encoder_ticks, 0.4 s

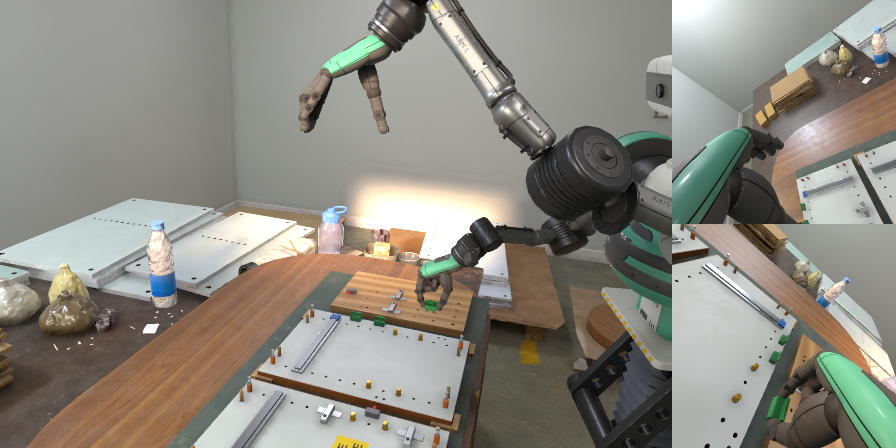R joints 11 44 -32 126 13 -83 56, 422 -197 292, 2 -1 -100, 98 -20 2, 13, tips 15 27 124, 15 65 126, 6 45 63, -10 42 56, -22 41 51. L joints 108 14 -49 51 52 -103 25, 598 142 767, 0 0 -100, -100 0 0, 96, tips 15 12 123, 21 -106 124, 4 -106 125, -13 -107 122, -28 -104 102. Torso joints 409. Base. Camera 484 937 884, 15 -93 -33, -99 -16 2
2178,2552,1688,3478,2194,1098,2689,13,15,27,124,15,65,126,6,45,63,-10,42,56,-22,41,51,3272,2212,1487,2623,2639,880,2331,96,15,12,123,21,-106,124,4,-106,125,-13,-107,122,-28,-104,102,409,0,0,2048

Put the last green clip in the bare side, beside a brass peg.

2110,2539,1638,3482,2103,1134,2738,0,16,38,122,17,53,123,6,45,63,-11,42,57,-21,41,52,3273,2211,1487,2622,2639,881,2330,96,15,12,123,21,-106,124,4,-106,125,-13,-107,122,-28,-104,102,409,0,0,2048
